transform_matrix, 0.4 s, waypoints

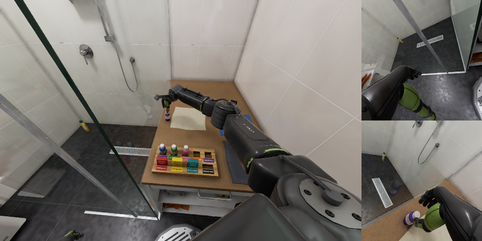R 740 -251 928, 11 6 -99, 99 -2 11, 39, tips 15 20 125, 21 74 126, 4 74 125, -13 74 122, -28 77 109. L 281 321 724, -17 0 -98, -98 0 17, 96, tips 15 12 123, 21 -106 124, 4 -106 125, -13 -107 122, -28 -104 102. Base. Head -27 42. Camera 97 -37 1421, 66 -34 -67, -45 -89 0
right matrix: 0.018 0.994 0.109 0.740 0.998 -0.025 0.064 -0.251 0.066 0.108 -0.992 0.928; gripper: 0.039; thumb: 0.015 0.020 0.125; index: 0.021 0.074 0.126; middle: 0.004 0.074 0.125; ring: -0.013 0.074 0.122; little: -0.028 0.077 0.109
left matrix: -0.001 -0.985 -0.173 0.281 -1.000 0.000 0.004 0.321 -0.004 0.173 -0.985 0.724; gripper: 0.096; thumb: 0.015 0.012 0.123; index: 0.021 -0.106 0.124; middle: 0.004 -0.106 0.125; ring: -0.013 -0.107 0.122; little: -0.028 -0.104 0.102
base: 0.000 0.000 0.000
head: -0.471 0.732

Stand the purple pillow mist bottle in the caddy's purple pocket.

right matrix: 0.018 0.994 0.109 0.738 0.998 -0.025 0.065 -0.253 0.067 0.107 -0.992 0.873; gripper: 0.048; thumb: 0.015 0.015 0.125; index: 0.021 0.078 0.126; middle: 0.004 0.079 0.125; ring: -0.013 0.079 0.122; little: -0.028 0.081 0.109
head: -0.474 0.730
